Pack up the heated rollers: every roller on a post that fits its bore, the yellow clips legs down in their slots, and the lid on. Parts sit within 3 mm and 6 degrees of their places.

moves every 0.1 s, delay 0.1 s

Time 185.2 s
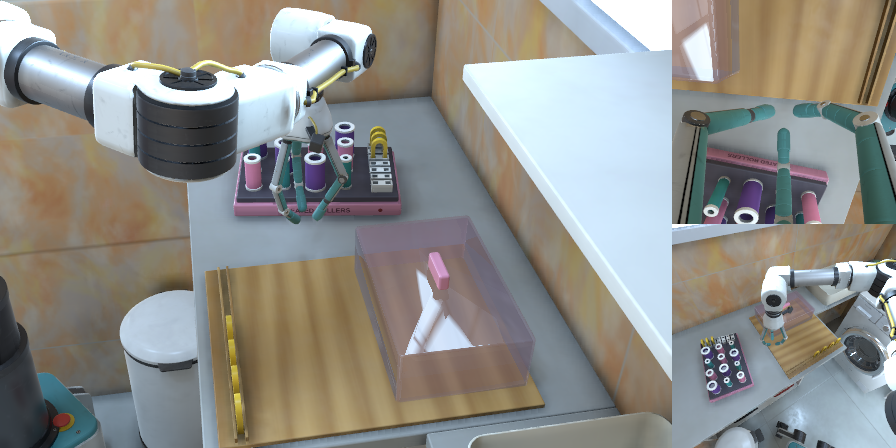C536 R486688520500600501404499528024t500482700i516509700m484509699e458602437

R468504439499521500500e446504447
R467505438500522500500e443505449
R467505438500522500500e438505452
R468504439500522500500e434504456
R469504441500521501500e432503461
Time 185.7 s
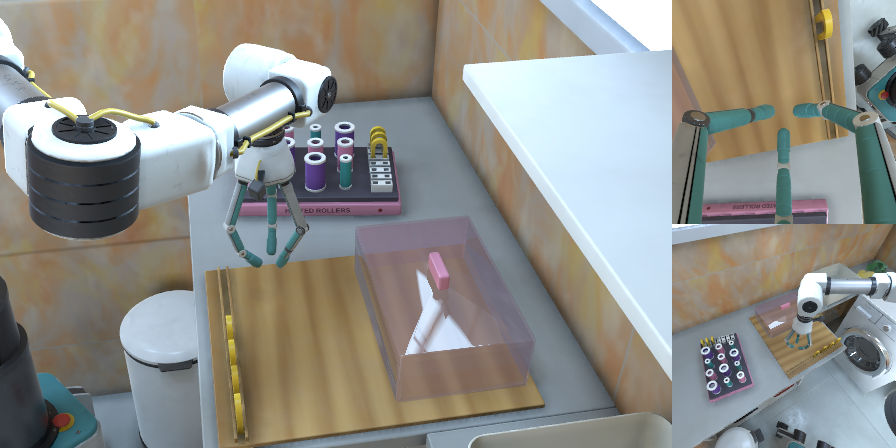C536 R473690495500600500417500556024t500482700i516509700m484509699e436604415

R472505447499519501500e439500469
R478506458499515500500e450501478
R484504472499510500500
R491502485
hold
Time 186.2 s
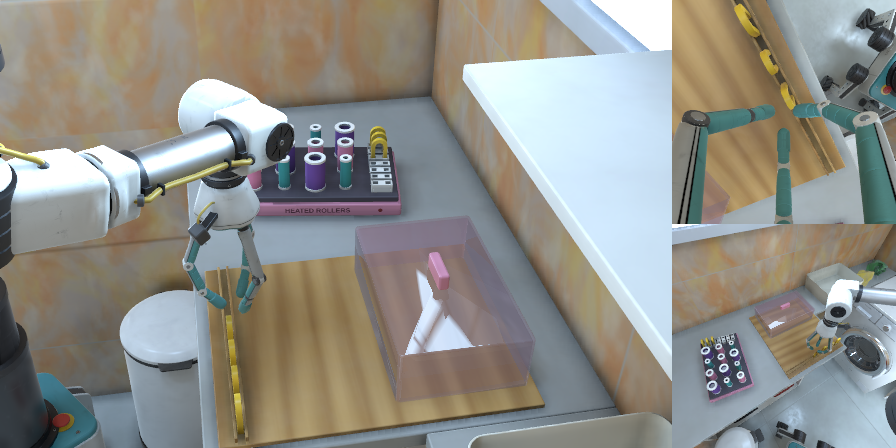C536 R463693474500600500434500575024t500482700i516509700m484509699e413604403

hold
hold
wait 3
R500500502
hold
hold
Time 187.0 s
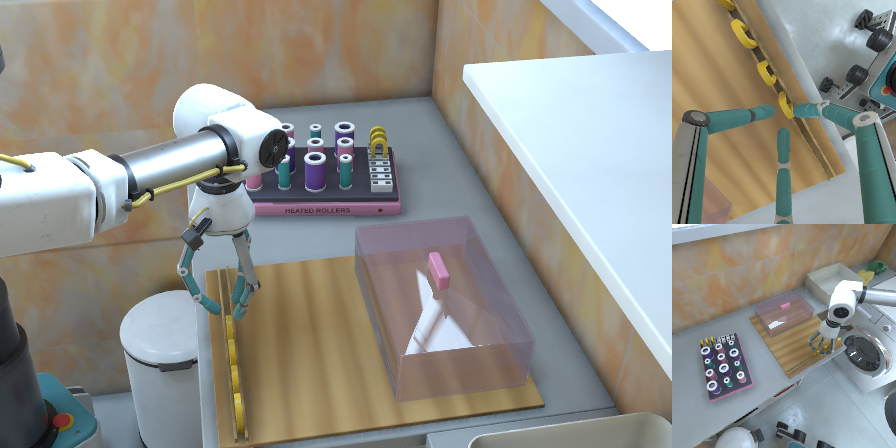C536 R462693473500600500435500576024t500482700i516509700m484509699e411604402

hold
hold
R499505501
R500512502
R500517502
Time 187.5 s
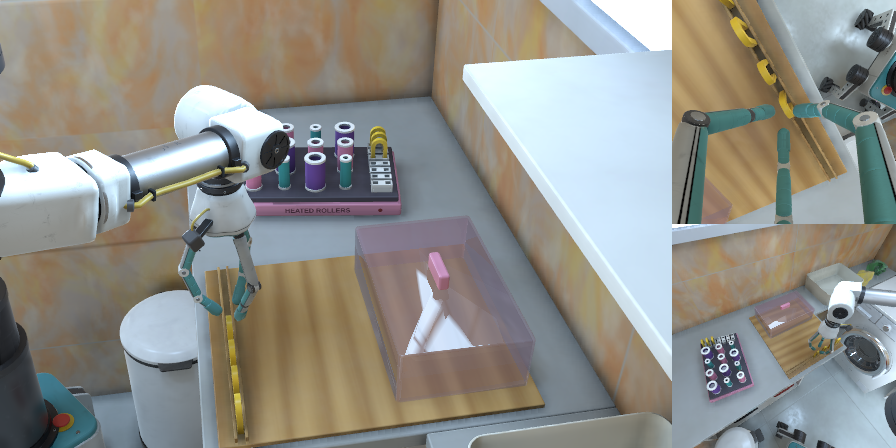C536 R463694473500600500435500576024t500482700i516509700m484509699e412604402

R500517502
R499511501
hold
hold
R499500500
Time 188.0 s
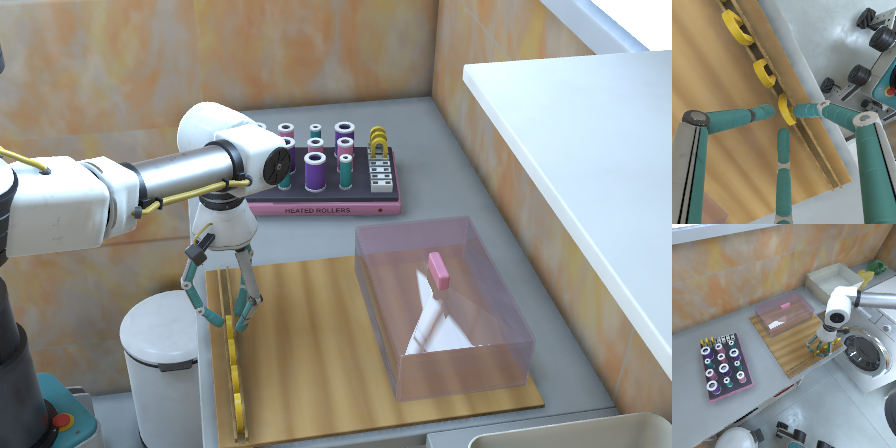C536 R463700473500600500435500576024t500482700i516509700m484509699e414604403

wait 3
Rt500503500i497498500m502499500
Rt500505500i495497500m504498500
Rt500505500m504498500
Rt500505500i495497500m504498500
Rt500505500i495497500m504498500
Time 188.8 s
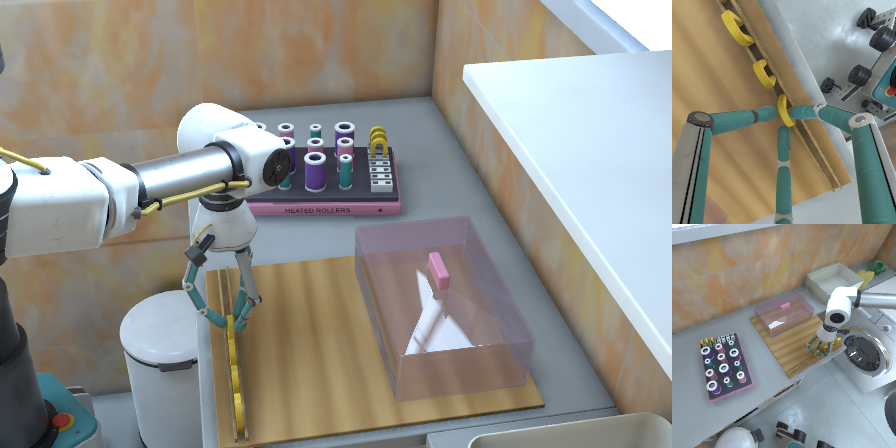C536 R463700473500600500435500576015t500486700i512507700m487507699e414604403

Rt500506500i499500500m504498500
Rt500502499i497498498m502499499
Rt500504498i492495497m505498498
R499497501t500502498i490494496
R500485503t500504499m505499499
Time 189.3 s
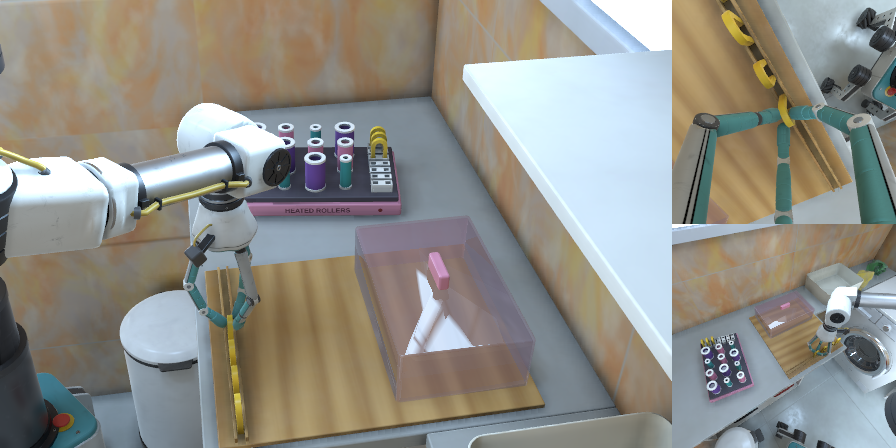C536 R463700473500600500435500576009t500490699i511506700m491505699e414604403

R502473507501498500500i492495498e498502499
R510464521501493500500m505500499e515502506
R518463536502487500500e532502514
R526471551502481500500e552501523
R531479560502478500500e561500532
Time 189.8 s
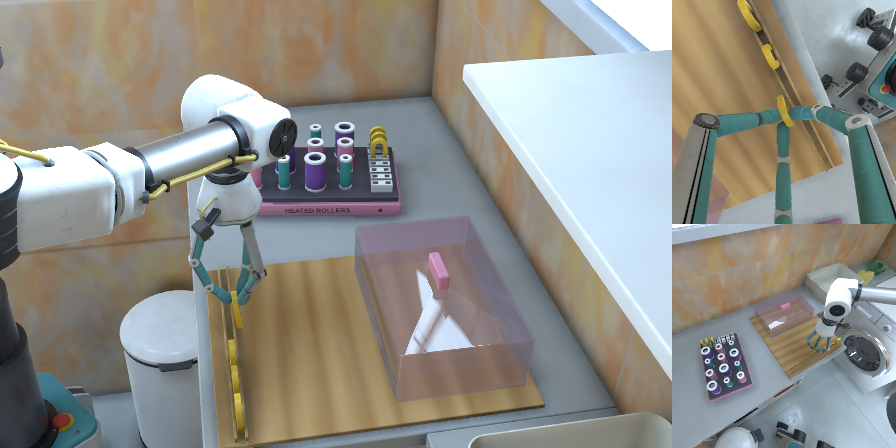C536 R465690478500600501430499572008t500491699i511506701m492504699e418604404

R533485564503476499500
R533488565503476499500i492494497m504501499
R533488565503476498500
R533489565503475498500
R533489566504475498500
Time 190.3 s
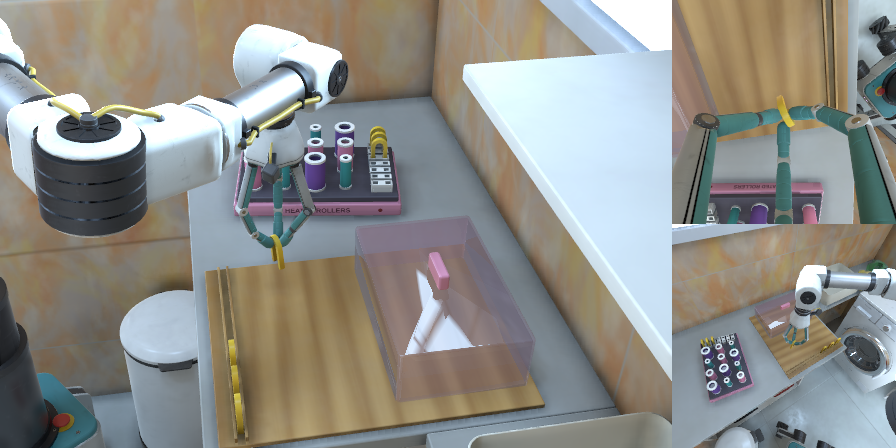C536 R479684504499600504411497546008t500491699i511506701m492504699e443603420

R532489566504475498500
R532489565504476498500
R532488564503476497500e536495553
R532488564503476497500e533493555
R532488565504476497500
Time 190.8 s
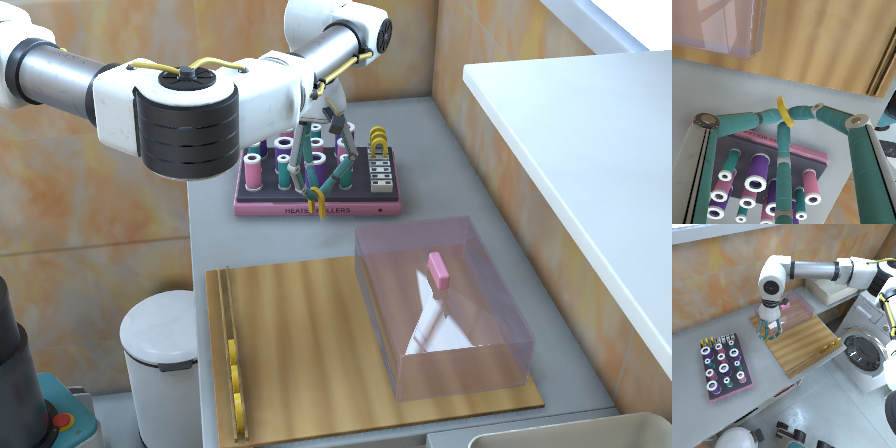C536 R493680531499600509401498512008t500491699i511506701m492504699e462601442

R533488565504476496500
R533488565504476496500
R532489564503476496500
R532489564503476496500
R532490564504476496500e513498565
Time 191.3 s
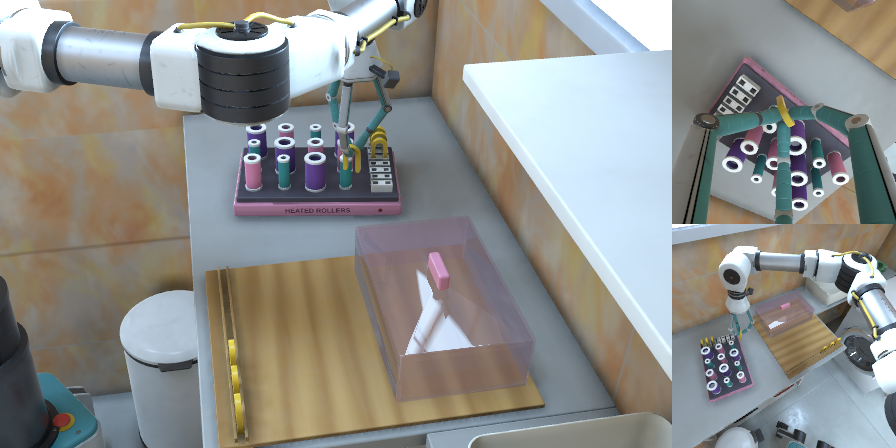C536 R507676558499599513403502477008t500491699i511506701m492504699e473599467

R530495561504477496500
R523509547503482496500
R514524530502488497500
R506533514
R502532505
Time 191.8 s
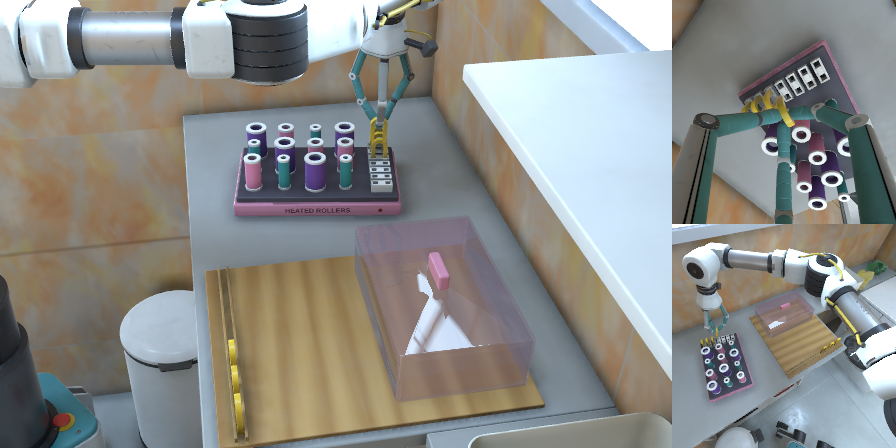C536 R519677580498599516413507451008t500491699i511506701m492504699e476600490

R500522501
hold
hold
R498499500500500499500
hold
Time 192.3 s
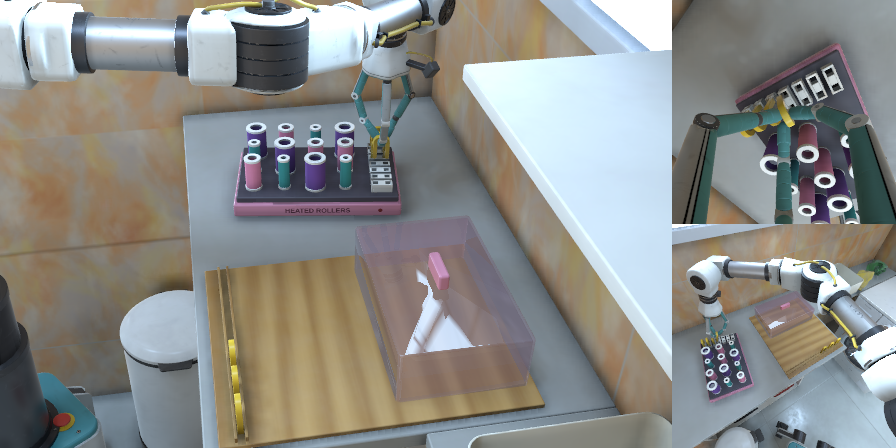C536 R520686582499599517414508449008t500491699i511506701m492504699e476604492

hold
R498501499500499500500
R498503498501499501500
R498504497
R498503498500499501500
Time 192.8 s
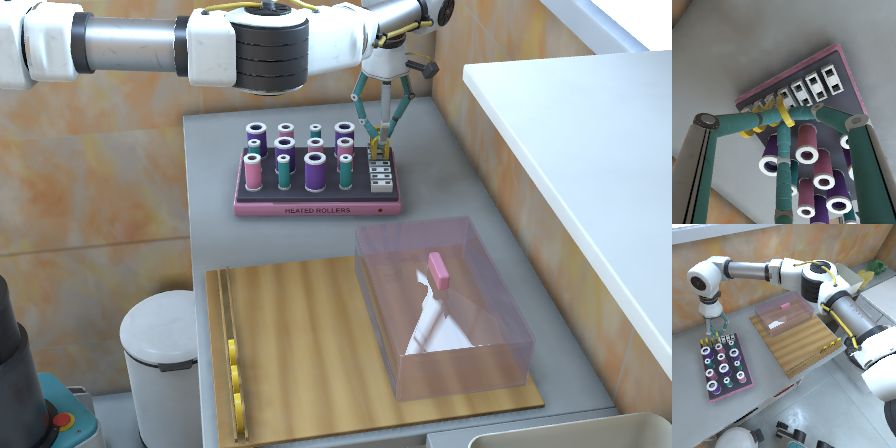C536 R520687581499599517415508448008t500491699i511506701m492504699e476605492

R498501498
R498501498
R498500498500500500500
R498500497
R498500498
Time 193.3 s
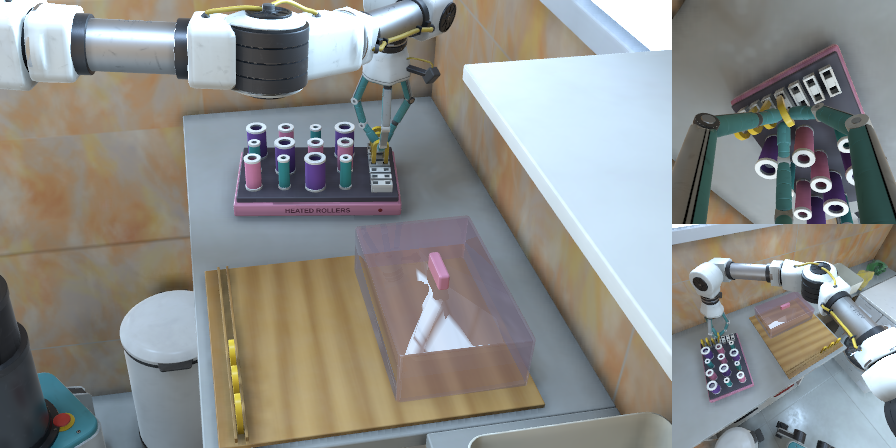C536 R520688580498599517415507447008t500491699i511506701m492504699e476605491

R498500500498500500500
R499500502497500500500
R499500504495500500500
R498501506493500500500
R498502507491500499500
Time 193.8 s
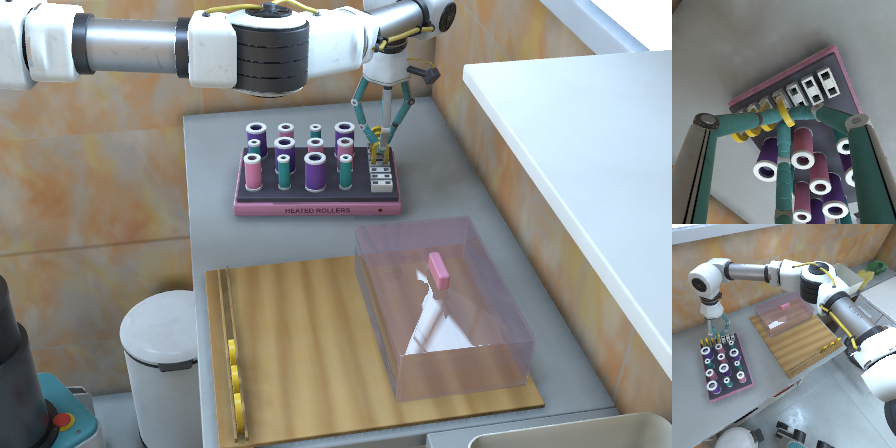C536 R520689580497599514415505447008t500491699i511506701m492505699e476605493

R498503508489500499500
R498503509488500499500
R498504508489500500500
R498505507491500499500
R498504504494500499500
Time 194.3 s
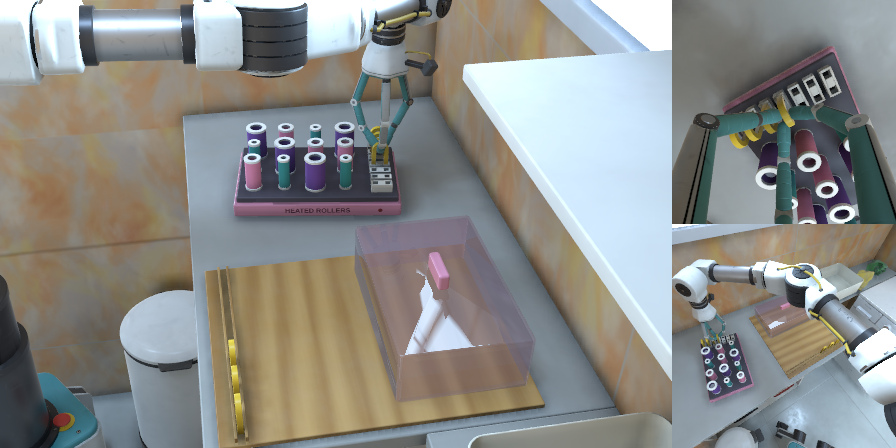C536 R519690583498600500415498447008t500491699i511506701m492505699e475605506

R498502501
hold
hold
hold
hold
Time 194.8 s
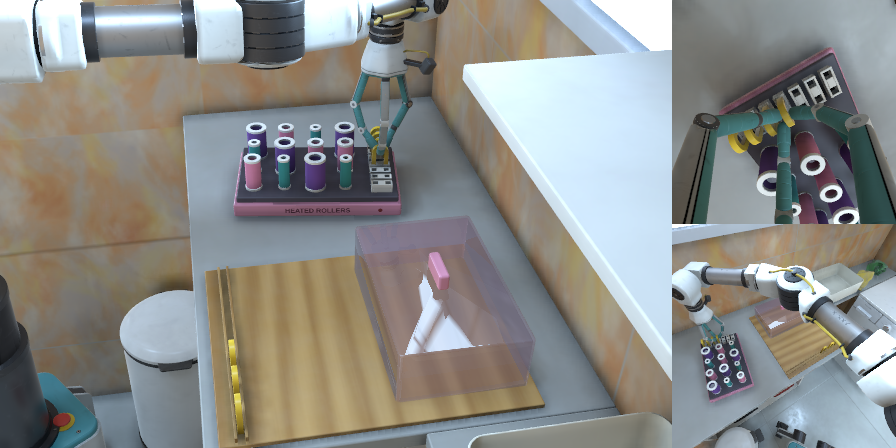C536 R520692583498600495415496447008t500491699i511506701m492505699e474605511

hold
hold
R497498499
hold
hold
hold
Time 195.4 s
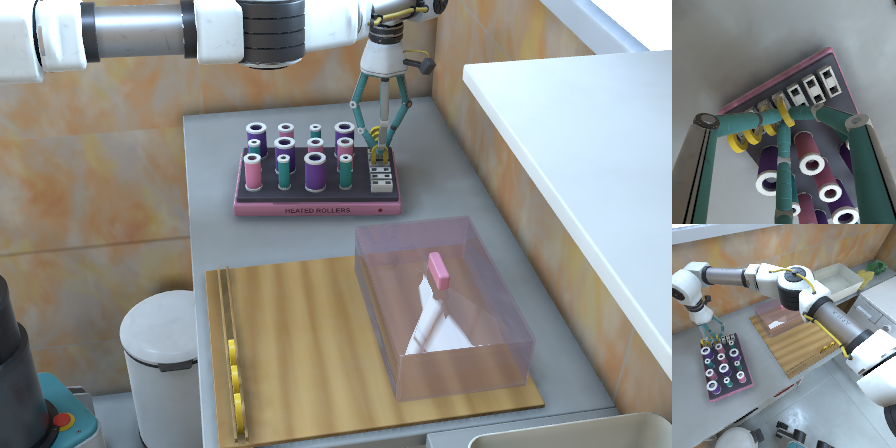C536 R519692583498600495415496447008t500491699i511506701m492505699e474605511

Rt500502499i493496497m503501499
Rt500501500i498499499m501500500
Rt500499500i501500500m499500500
Rt500498500i501500500m499501500
Rt500498500i501501500m498501500
Rt500497500i502501500m497502500
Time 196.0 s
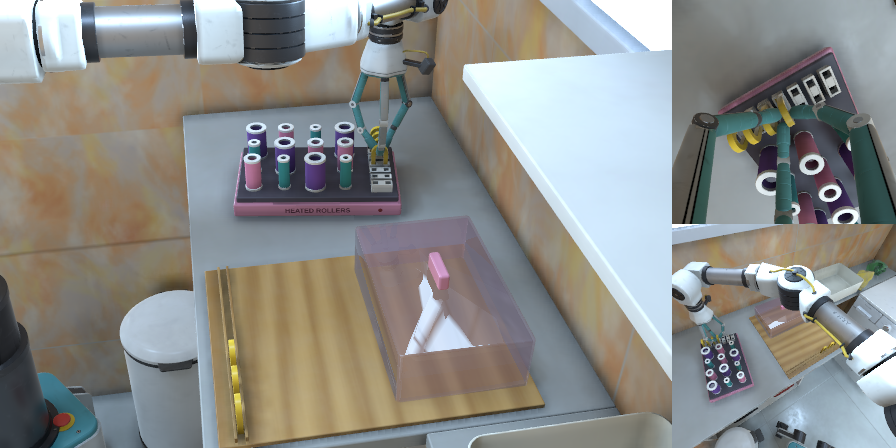C536 R519692583498600495415496447010t500490699i512507701m491505699e475605511

Rt500494500i504503499m495503500
Rt500493500i504502499m495503500
Rm496503500
hold
R498496499i499500500
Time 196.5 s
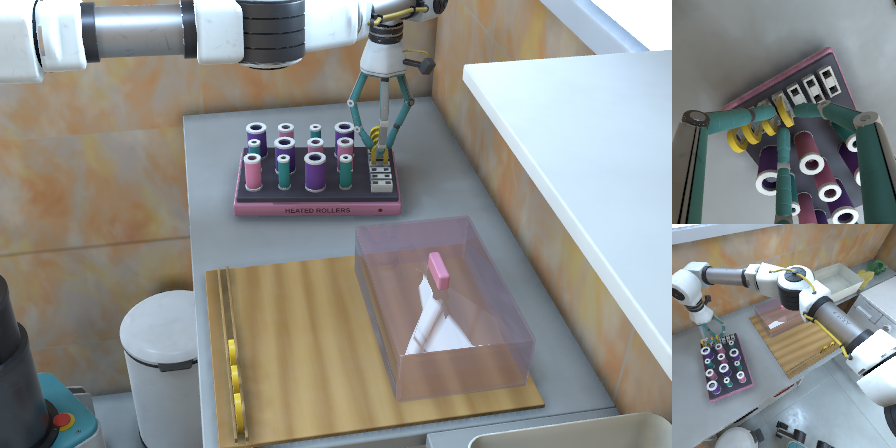C536 R519692583498600495415496447024t500482699i517510700m485509699e475605511

R497486497500501500500
R495475492500503500500
R488471477500508500500
R481475460500513499500
R475485445500517499500
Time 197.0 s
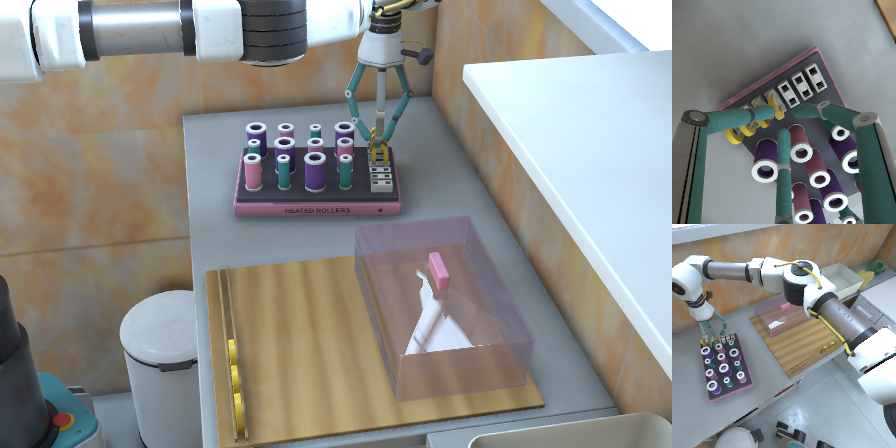C536 R517685579498600495413496452024t500482699i516509700m484509699e475602507

R471494438500520499500
R469501435500521499500e495498427
R469504435500522500500e490499428
R469505435500522500500e486501430
R468505434500522500500e482503432
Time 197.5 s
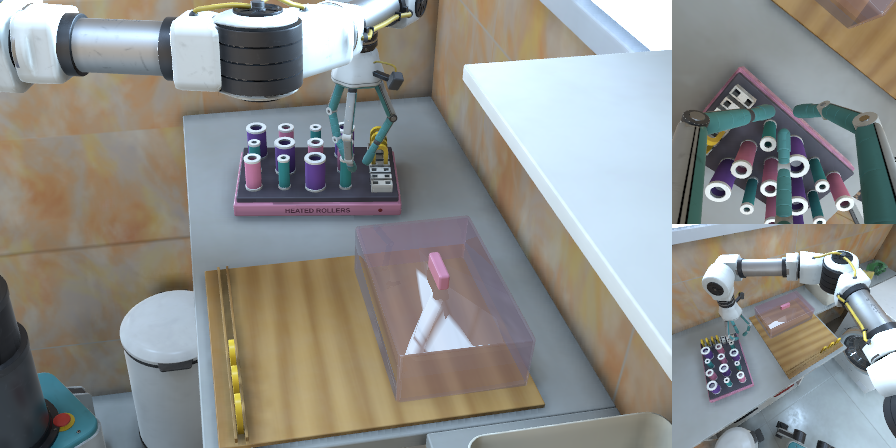C536 R507684554499600496402499478024t500482699i516509700m484509699e475599477

R468505434500522500500
R468504435500522500500
R469504435500522500500
R469505435500521500500
R469505435500521499500
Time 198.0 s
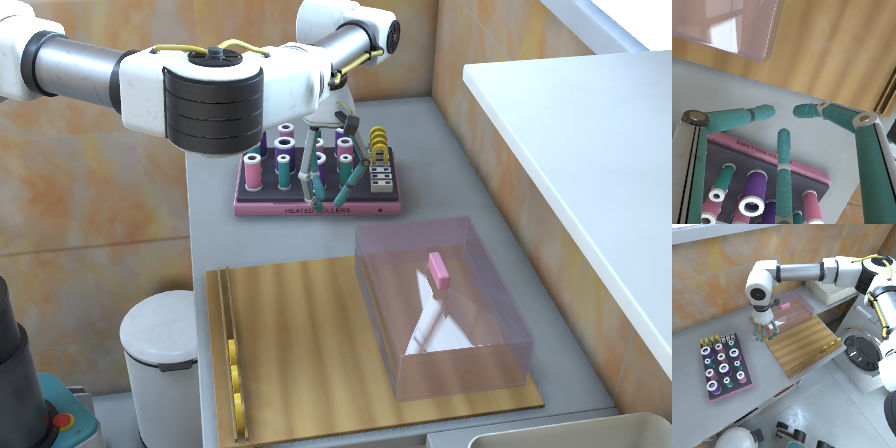C536 R494687527499600497400499509024t500482699i516509700m484509699e465601449

R469505435500521499500
R469504435500522500500
R469505435500522500500
R469505435501522500500
R469505435501522500500
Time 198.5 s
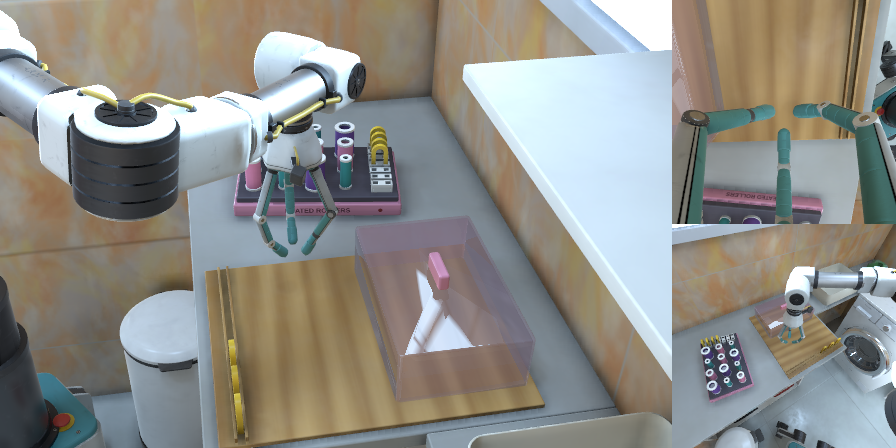C536 R482689500500600498408500539024t500482699i516509700m484509699e447603424

R469504435500522500500
R469504435500522500500
R470505436500521500500e427513464
R471505439500520499500e427516470
R475504449500517500500e436514478
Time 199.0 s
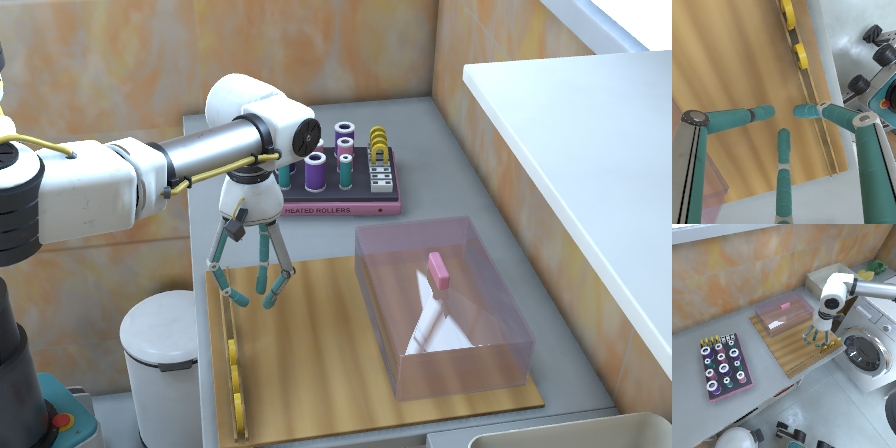C536 R471692473500600499424500566024t500482699i516509700m484509699e420603405

R480504461500513500500
R487502477500508500500
hold
hold
hold
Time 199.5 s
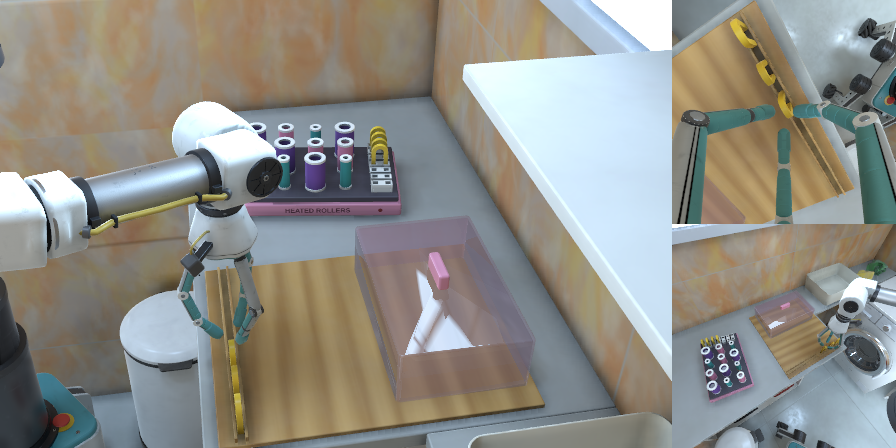C536 R464693460500600500435500576024t500482699i516509700m484509699e401606399

R500499501
hold
hold
hold
R501499502
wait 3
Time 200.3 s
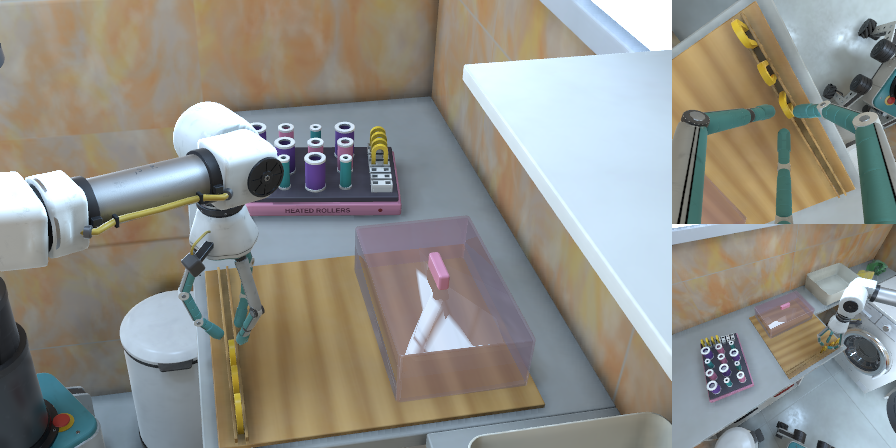C536 R465693460500600500435500576024t500482699i516509700m484509699e401606399

hold
R500506502
R500513502
R500518502500500501500
R500518502
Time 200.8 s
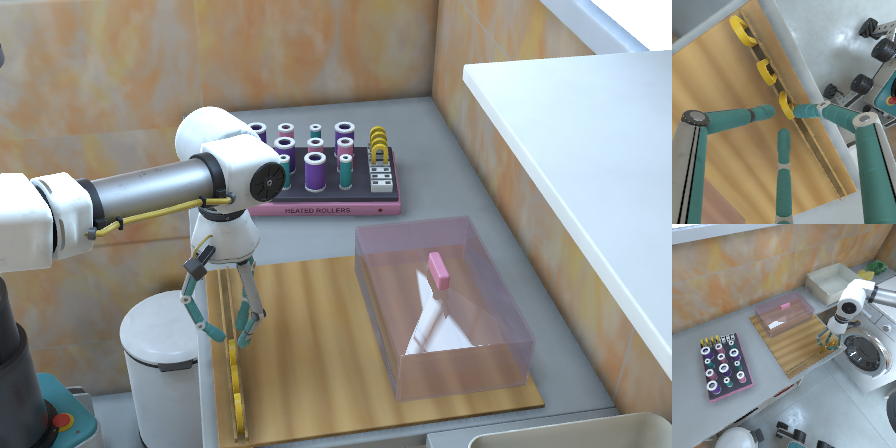C536 R465696461500600500435500576024t500482699i516509700m484509699e402606399

R500512502
R499506501
Re499505499
hold
R499499501
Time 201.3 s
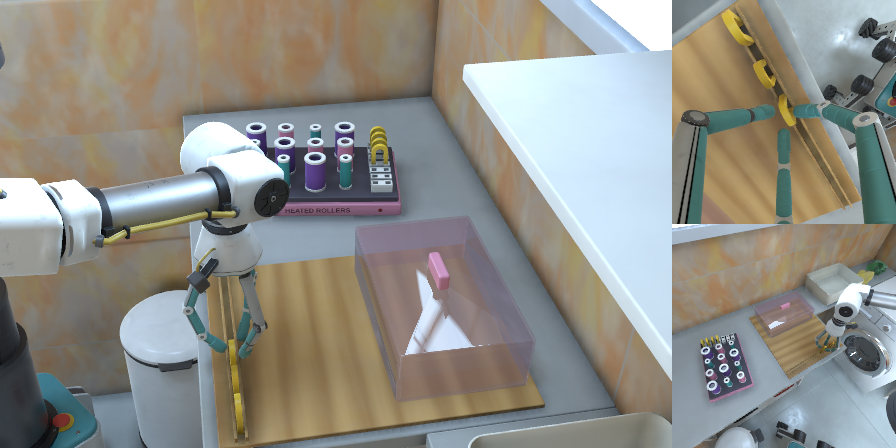C536 R465700461499600500435500576024t500482699i516509700m484509699e404607400

hold
Rt500504500i495497499m504498500
hold
Rt500504500i495497500
Rt500504500i497498500m504498500
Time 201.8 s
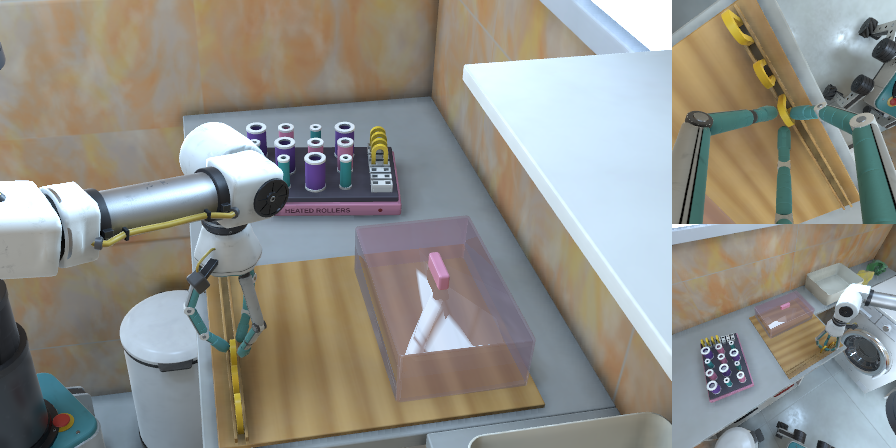C536 R465700461499600500435500576016t500485699i512507699m487507699e403607400

Rt500504500i497498500m504498500
Rt500505500i500499500m504498500
Rt500502499i496497498m502499499
Rt500502498i493496497m504498498
R500493502t500503499i490494497m505498498
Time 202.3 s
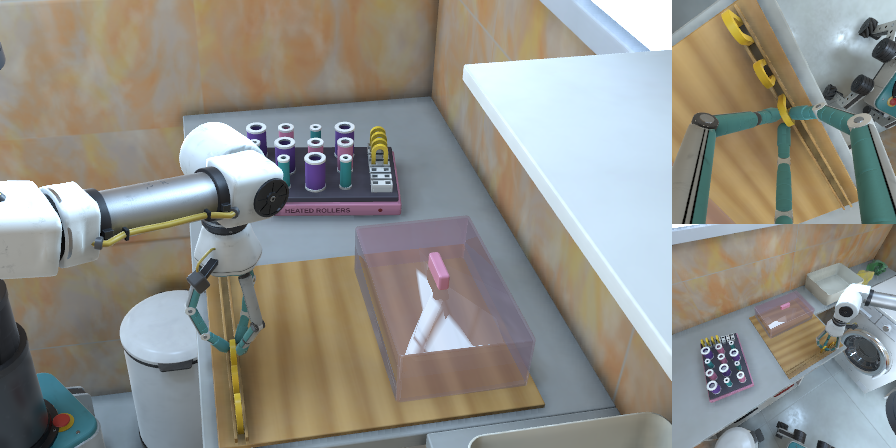C536 R465700461499600500435500576010t500489699i511506700m490505699e403607400

R501481504i492495498m505499499
R505471513501496500500i493496498m505500499
R512467528501491500500
R519472542502485500500e541499512
R525481554502481500500e555500520
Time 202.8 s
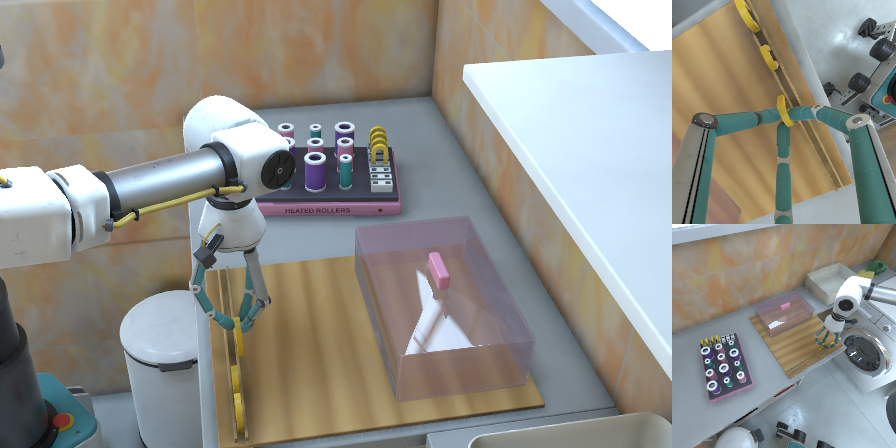C536 R467691466500600501431499572008t500490699i510506700m491504699e406606400

R528489560502479499500e560500525
R529493562503478499500e561499530
R529495563503478499500e560497534
R529495563503478499500m505501499e558495537
R528496563503478499500e555493540
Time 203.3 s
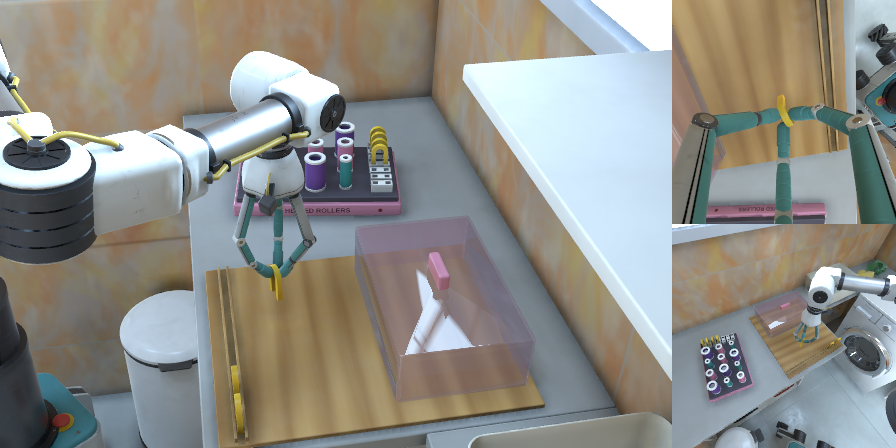C536 R479688490499600504412497548008t500490699i510506700m491504699e430606411

R528496563503478498500e551493542
R528495563503478498500
R528495563503478498500
R528495562503478498500
R528495562504478497500
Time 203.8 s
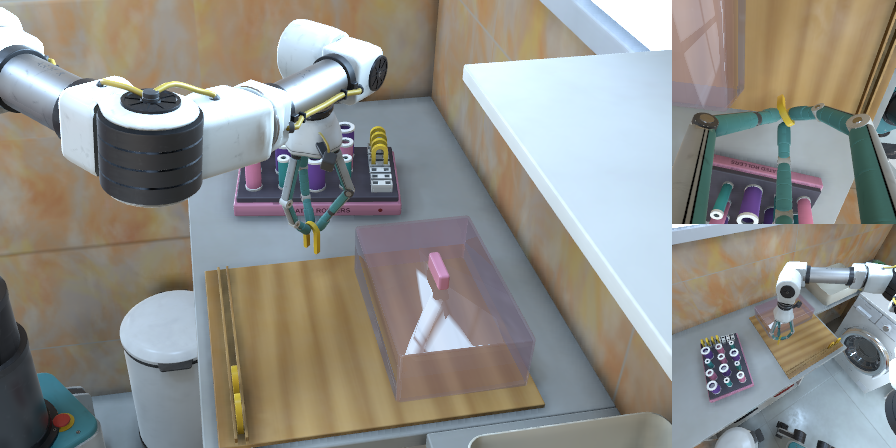C536 R492686516499600507402497519009t500490699i510506700m491505699e452603429

R528495562504478497500e534494550
R527495562503478497500e531494552
R528495562503478497500e529495556
R528495562503478496500e525497555
R528495562504478496500e522498556
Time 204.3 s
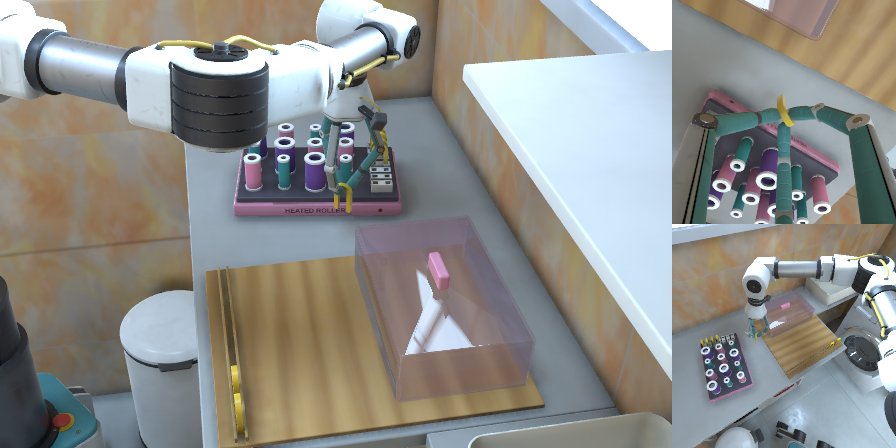C536 R504685542498599511401500487009t500490699i510506700m491505699e467600451

R528495562504479496500
R528495561503479496500
R527495560503479496500
R523499552503482496500
R517504540502486497500
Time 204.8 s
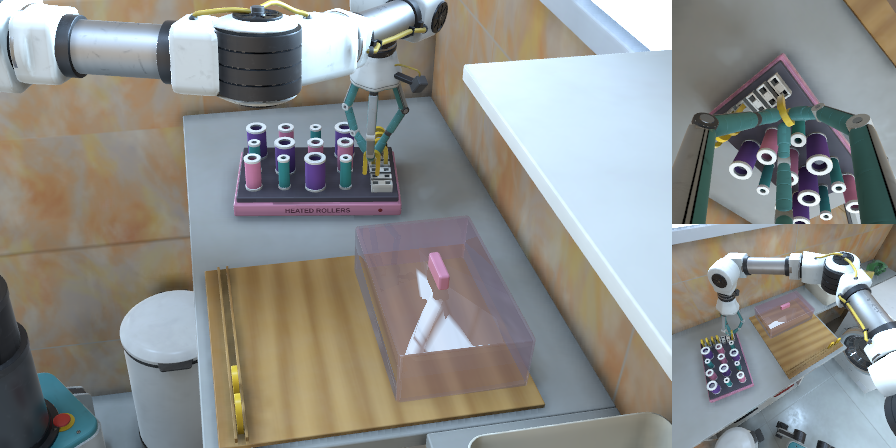C536 R516684567499599515410505458009t500490699i510506700m491505699e475600476

R510508525502491498500
hold
hold
hold
R498499500500500499500
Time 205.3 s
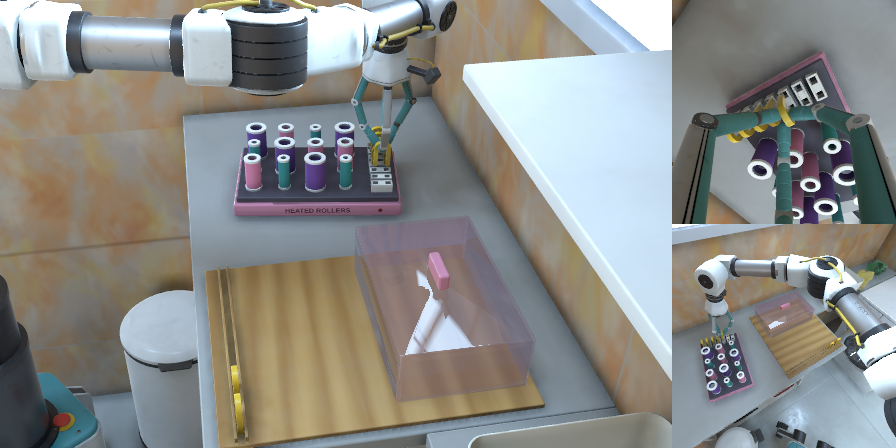C536 R520686576499599517415508449009t500490699i510506700m491505699e476602487

hold
hold
R498500498503500500500
R498502496505500501500
R498503495506500501500
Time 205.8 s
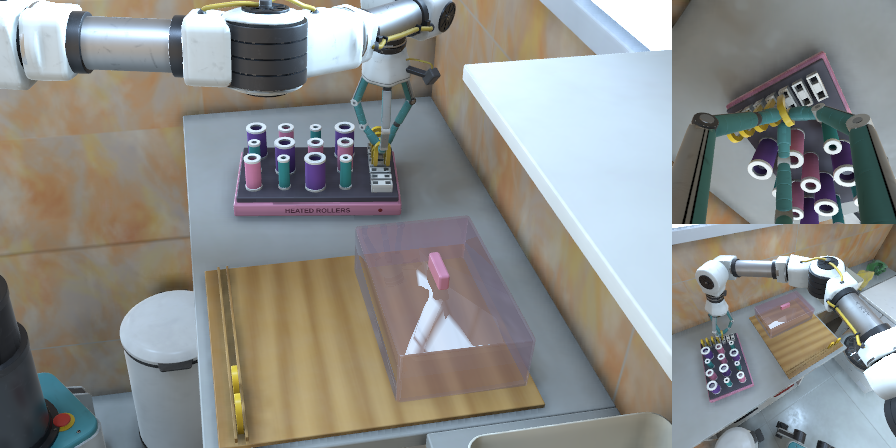C536 R520686576499598518415509449009t500490699i510506700m491505699e476602486

R498502496505500501500
R498501497
R498501498
hold
R498500498
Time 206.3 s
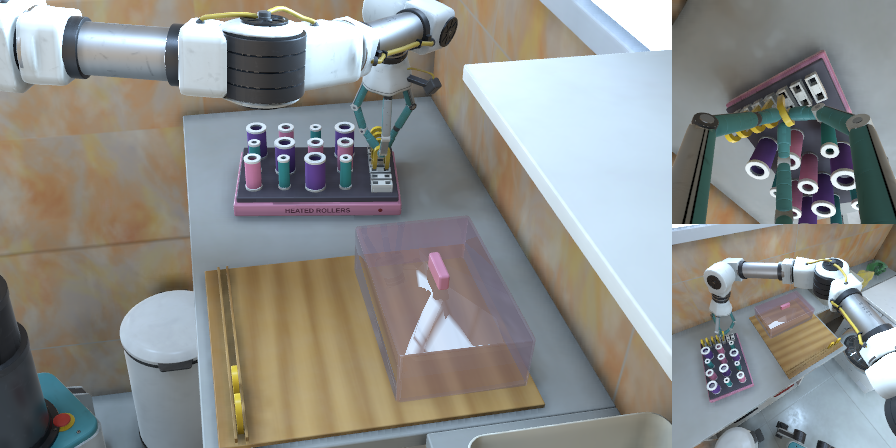C536 R520688575498597523415511449009t500490699i510506700m491505699e476604482

R498500498
R498500499499500500500
R498500501497500500500
R498500503495500500500
R499501506493500500500
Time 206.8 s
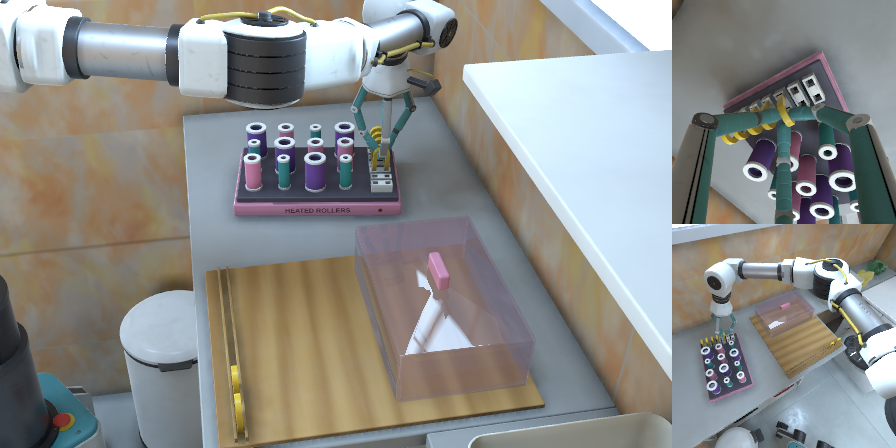C536 R519688574498598521414509449009t500490699i510506700m491505699e476604482

R499501507491500500500
R498502508489500499500
R498503509488500499500
R498505509488500499500
R498506507490500499500
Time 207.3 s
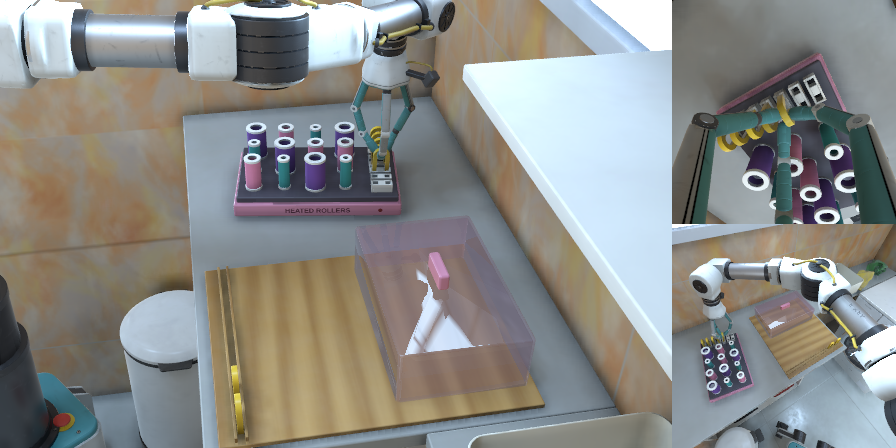C536 R520690576498600508415503448009t500490699i510506700m491505699e476603493

R498504505493500500500
hold
hold
hold
hold
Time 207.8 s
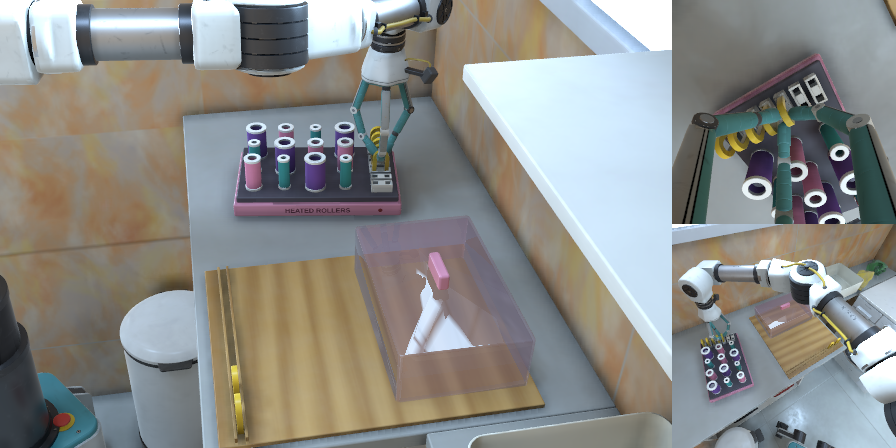C536 R519692577498600500415498448009t500490699i510506700m491505699e476603501

hold
hold
R498498499
R497498499
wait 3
Rt500502500i494496498m503500500
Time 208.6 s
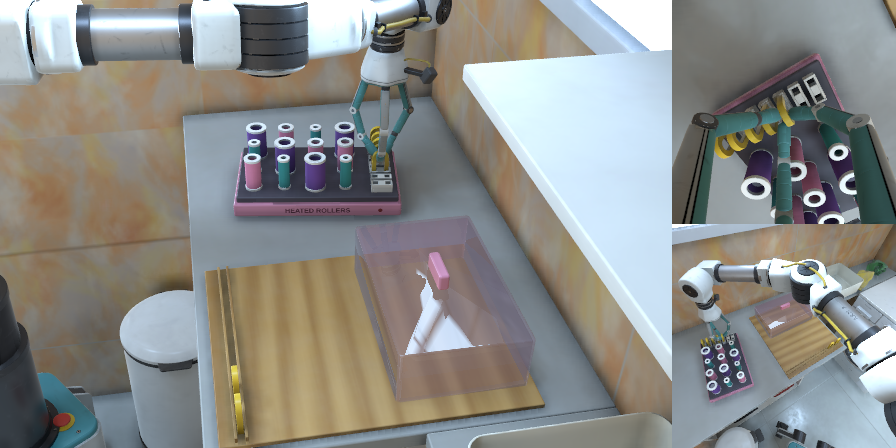C536 R519692577498600500415499448009t500490699i510506700m491505699e476603501

Rt500501500i498499499m501500500
Rt500499500i501500500m499500500
Ri501501500m499501500
Rt500498500i501501500m498501500
Rt500497500i502501500m498502500
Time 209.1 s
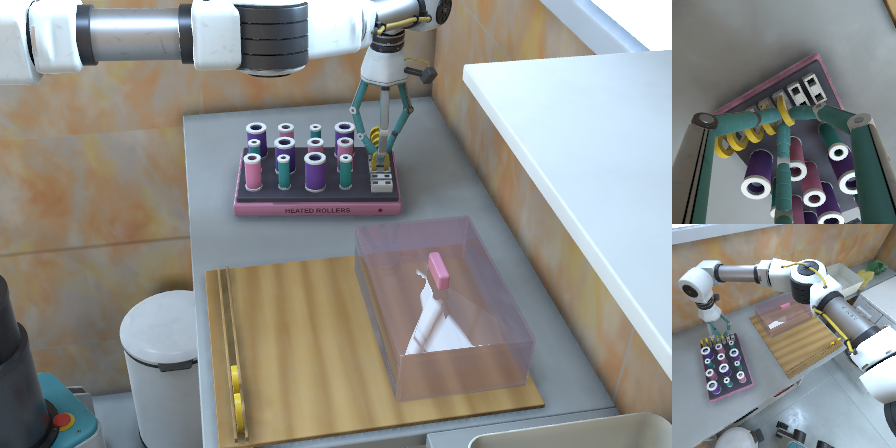C536 R519692577498600500415499448011t500489699i512507700m490505699e476603501

Rt500494500i504502500m495503500
Rt500494500
Ri502501499m496502500
hold
R498496499
